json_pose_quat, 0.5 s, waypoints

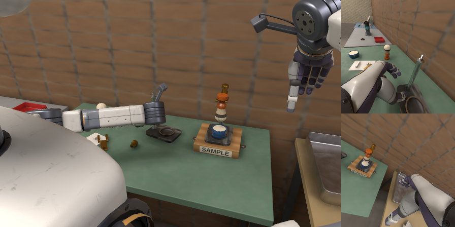R 582 -243 345, 0 0 -100, 100 0 0, 96, tips 15 -12 123, 21 106 124, 4 106 125, -13 107 122, -28 104 102. L 713 259 89, 70 8 -71, 6 -100 -6, 47, tips 15 -16 124, 24 -77 126, 6 -78 125, -10 -40 66, -21 -39 60. Base. Camera -16 -255 584, 77 44 -47, 49 -87 -1
{"right": {"position": [0.582, -0.243, 0.345], "rotation": [0.000, 0.707, 0.707, 0.000], "gripper": 0.096, "thumb": [0.015, -0.012, 0.123], "index": [0.021, 0.106, 0.124], "middle": [0.004, 0.106, 0.125], "ring": [-0.013, 0.107, 0.122], "little": [-0.028, 0.104, 0.102]}, "left": {"position": [0.713, 0.259, 0.089], "rotation": [0.040, -0.925, -0.015, -0.377], "gripper": 0.047, "thumb": [0.015, -0.016, 0.124], "index": [0.024, -0.077, 0.126], "middle": [0.006, -0.078, 0.125], "ring": [-0.010, -0.040, 0.066], "little": [-0.021, -0.039, 0.060]}, "base": [0.000, 0.000, 0.000]}

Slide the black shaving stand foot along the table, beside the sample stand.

{"right": {"position": [0.582, -0.243, 0.344]}, "left": {"position": [0.733, 0.263, 0.069], "rotation": [0.043, -0.910, -0.092, -0.403], "index": [0.024, -0.078, 0.126], "ring": [-0.010, -0.041, 0.066], "little": [-0.021, -0.039, 0.059]}}
